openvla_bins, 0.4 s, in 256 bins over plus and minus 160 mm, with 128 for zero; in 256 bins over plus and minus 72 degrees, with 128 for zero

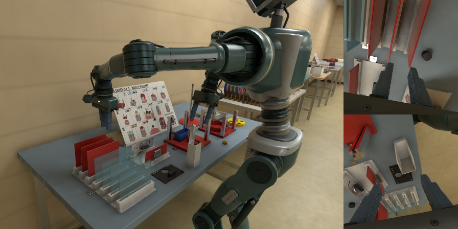R 119 21 971, -30 95 0, 72 23 -65, 66. L -264 44 899, -4 93 35, -77 -26 59, 26. Base. Camera 1255, 6 -94 -33

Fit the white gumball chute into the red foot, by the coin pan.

127 164 125 129 119 129 152 80 137 92 127 128 129 60 128 128 128
